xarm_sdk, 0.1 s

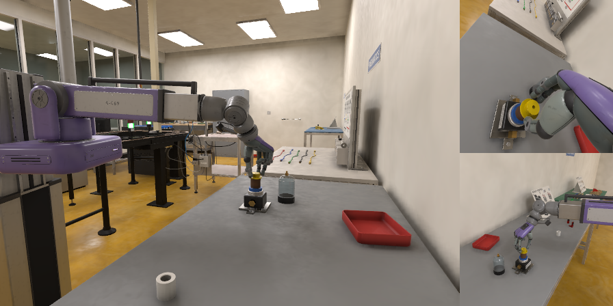R 669 28 122, -2 0 -100, 66 75 -1, 37, tips 15 22 122, 24 74 123, 6 73 123, -8 30 77, -18 32 69. Base. Camera 642 -842 312, -7 99 -14, 100 7 -1
arm.set_servo_cartesian([669.3, 28.3, 121.5, -179.4, -0.7, 138.6])
arm.set_gripper_position(335)
arm.move_thumb(14.8, 21.6, 121.9)
arm.move_index(24.2, 73.6, 123.1)
arm.move_middle(5.8, 73.0, 123.1)
arm.move_ring(-8.3, 29.8, 76.8)
arm.move_little(-18.0, 32.0, 69.2)
base.move(0.0, 0.0, 0.0)

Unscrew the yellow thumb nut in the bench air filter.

arm.set_servo_cartesian([668.7, 28.8, 121.7, -179.6, -0.2, 111.2])
arm.set_gripper_position(339)
arm.move_thumb(14.8, 21.7, 122.0)
arm.move_middle(5.8, 73.8, 123.0)
arm.move_ring(-8.3, 30.0, 76.8)
arm.move_little(-18.2, 32.3, 70.2)
